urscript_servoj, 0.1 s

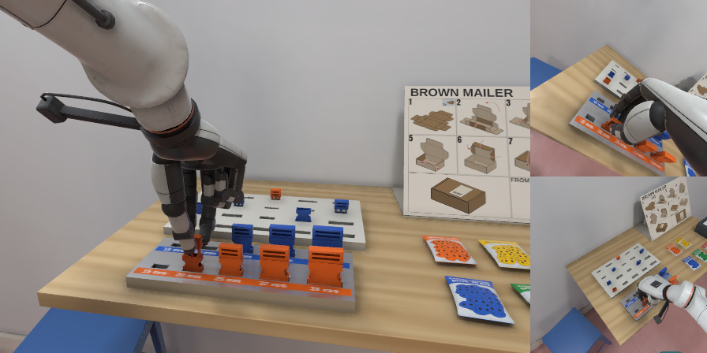R joints 33 -12 133 28 32 -62, 487 -176 75, 3 0 -100, 99 -12 3, 6, tips 22 52 176, 34 80 178, 9 79 178, -14 60 80, -31 59 72. Torso joints 345. Base. Camera 3 -318 318, 95 7 -30, 7 -100 -1
servoj([0.5680, -0.2107, 2.3252, 0.4926, 0.5562, -1.0772])
rq_move(243)
set_thumb([0.022, 0.052, 0.176])
set_index([0.034, 0.080, 0.178])
set_middle([0.009, 0.079, 0.178])
set_ring([-0.014, 0.060, 0.080])
set_little([-0.031, 0.059, 0.072])
set_torso([0.345])
set_base([0.000, 0.000, 0.0000])

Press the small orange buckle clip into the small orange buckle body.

rq_move(255)
set_thumb([0.022, 0.064, 0.172])
set_index([0.033, 0.074, 0.175])
set_middle([0.008, 0.073, 0.175])
set_ring([-0.014, 0.061, 0.080])
